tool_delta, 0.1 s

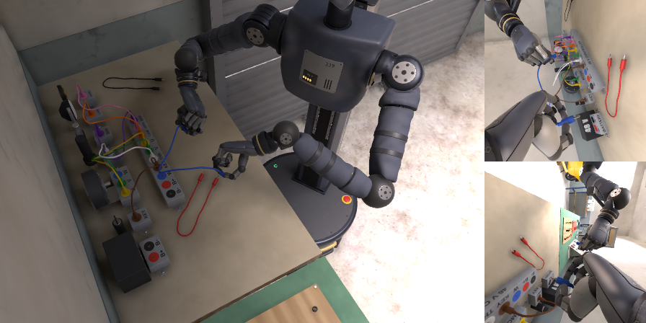R -178 1022 816, -49 64 -59, 77 0 -64, 1, tips 19 34 106, 19 56 108, 7 45 63, -10 43 56, -22 42 51. L -63 1017 657, -51 56 -65, 80 4 -60, 1, tips 17 -35 106, 20 -56 108, 7 -45 63, -10 -43 56, -22 -42 51. Base. Camera 1214, 0 82 57, 100 0 0

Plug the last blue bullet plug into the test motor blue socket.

R503456495492494494499t501506497i501491495m500500500r500499500l501499500 L492441510520494510499t503484491i501514490m500500500r500500500l500500500 B500500500
